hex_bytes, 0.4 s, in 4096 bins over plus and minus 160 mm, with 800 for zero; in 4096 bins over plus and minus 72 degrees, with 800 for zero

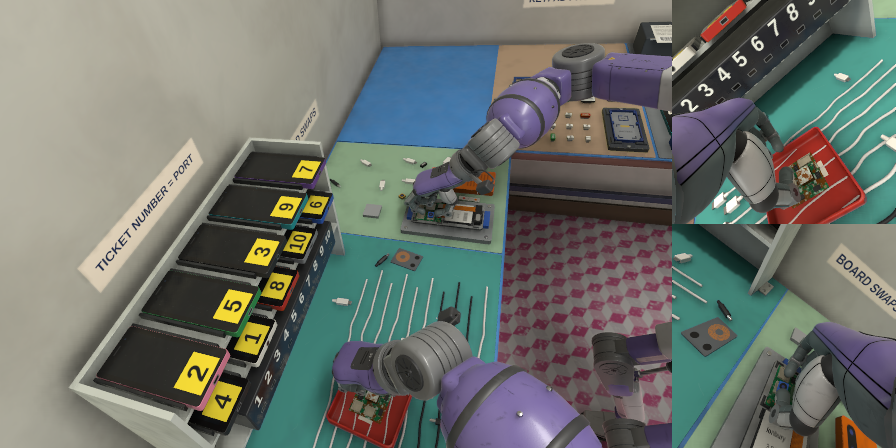R 103 690 666, -4 100 1, -95 -4 31, 8, tips 17 30 107, 17 64 108, 6 43 73, -10 40 65. L -50 657 282, 0 100 0, 89 0 -46, 12, tips 18 -28 107, 18 -66 108, 6 -44 74, -10 -40 66. Base. Camera 719, -11 71 69, 99 15 0

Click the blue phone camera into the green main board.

7B58717B98217FD7F1E9D800800800800800800800800800800800800800800800800800800DFA800800800800800800800800800800800800800800800
